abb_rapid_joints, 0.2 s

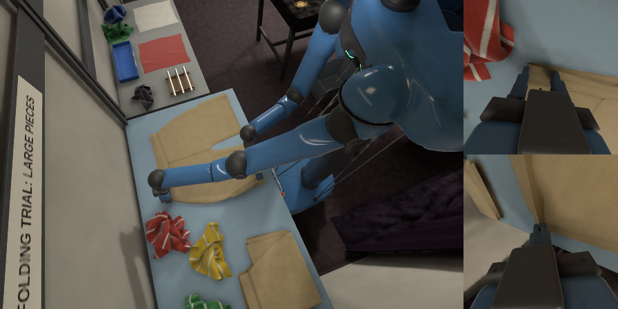R joints -49 7 95 38 -85 25, 279 217 838, -30 60 -74, 32 -67 -67, 3. L joints 11 47 37 -2 -76 15, 700 346 819, 13 6 -99, 44 -90 0, 46. Torso joints 667. Base. Camera 336 549 1826, 8 -40 -91, -99 -11 -4
T_ROB_R: MoveAbsJ [-48.5,7.1,94.8,38.4,-84.7,25.1], vmax, fine, tool0;
T_ROB_R: g_MoveTo 2.5;
T_ROB_L: MoveAbsJ [11.2,47.1,36.8,-2.0,-76.0,15.1], vmax, fine, tool0;
T_ROB_L: g_MoveTo 45.6;
Set_torso [666.6];
Set_base [0.0,0.0,0.0];

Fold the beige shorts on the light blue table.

T_ROB_R: g_MoveTo 0.0;
T_ROB_L: MoveAbsJ [11.1,47.9,34.8,-2.0,-74.8,15.2], vmax, fine, tool0;
T_ROB_L: g_MoveTo 38.6;
Set_base [0.0,-0.1,0.0];
